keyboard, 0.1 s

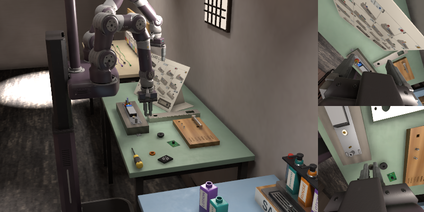R -61 824 1931, 2 100 0, 97 -2 24, 14. L -22 624 2323, -1 100 -1, 88 0 -47, 94. Base. Camera 938, 0 38 93, 100 0 0

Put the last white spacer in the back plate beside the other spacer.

R> a2 x14
